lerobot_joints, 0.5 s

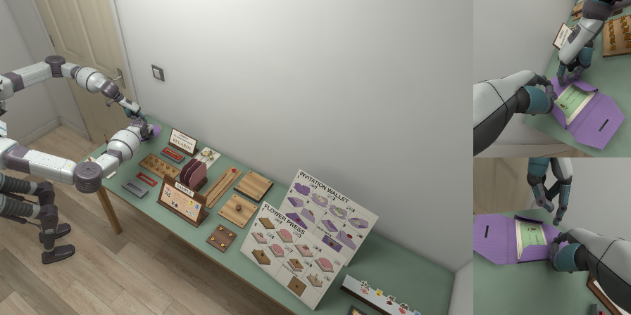R joints 103 40 -86 90 78 -45 -1, 817 -77 11, 1 1 -100, 63 78 1, 0, tips 44 96 117, 40 136 149, 7 50 81. L joints 105 43 -84 104 57 -63 44, 774 82 73, -7 1 -100, -93 37 7, 0, tips 44 -96 117, 40 -136 150, 8 -50 80. Torso joints 406. Base. Camera 575 -1625 1466, 34 59 -73, 89 -46 4
{"right_j1.pos": 102.7, "right_j2.pos": 40.3, "right_j3.pos": -86.2, "right_j4.pos": 89.9, "right_j5.pos": 77.6, "right_j6.pos": -45.1, "right_j7.pos": -1.4, "right_grip.pos": 0, "right_thumb_x.pos": 44.4, "right_thumb_y.pos": 95.9, "right_thumb_z.pos": 116.6, "right_index_x.pos": 40.0, "right_index_y.pos": 136.0, "right_index_z.pos": 148.6, "right_middle_x.pos": 7.3, "right_middle_y.pos": 49.6, "right_middle_z.pos": 80.5, "left_j1.pos": 105.0, "left_j2.pos": 42.7, "left_j3.pos": -83.5, "left_j4.pos": 103.7, "left_j5.pos": 57.1, "left_j6.pos": -63.4, "left_j7.pos": 44.2, "left_grip.pos": 0, "left_thumb_x.pos": 44.5, "left_thumb_y.pos": -96.1, "left_thumb_z.pos": 117.0, "left_index_x.pos": 40.2, "left_index_y.pos": -136.4, "left_index_z.pos": 149.5, "left_middle_x.pos": 7.6, "left_middle_y.pos": -49.6, "left_middle_z.pos": 80.3, "t1.pos": 405.7, "forward.pos": 0.0, "left.pos": 0.0, "turn_left.pos": 0.0}

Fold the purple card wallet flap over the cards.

{"right_j1.pos": 102.8, "right_j2.pos": 39.9, "right_j3.pos": -86.6, "right_j4.pos": 89.3, "right_j5.pos": 77.4, "right_j6.pos": -45.9, "right_j7.pos": -1.3, "right_grip.pos": 0, "right_thumb_x.pos": 44.4, "right_thumb_y.pos": 95.9, "right_thumb_z.pos": 116.6, "right_index_x.pos": 40.0, "right_index_y.pos": 131.8, "right_index_z.pos": 151.4, "right_middle_x.pos": 7.3, "right_middle_y.pos": 49.0, "right_middle_z.pos": 81.0, "left_j1.pos": 102.9, "left_j2.pos": 47.4, "left_j3.pos": -83.5, "left_j4.pos": 111.7, "left_j5.pos": 60.1, "left_j6.pos": -60.9, "left_j7.pos": 46.4, "left_grip.pos": 0, "left_thumb_x.pos": 44.5, "left_thumb_y.pos": -95.8, "left_thumb_z.pos": 117.1, "left_index_x.pos": 40.1, "left_index_y.pos": -136.5, "left_index_z.pos": 149.6, "left_middle_x.pos": 7.6, "left_middle_y.pos": -48.9, "left_middle_z.pos": 80.8, "t1.pos": 405.4, "forward.pos": 0.0, "left.pos": 0.0, "turn_left.pos": 0.0}
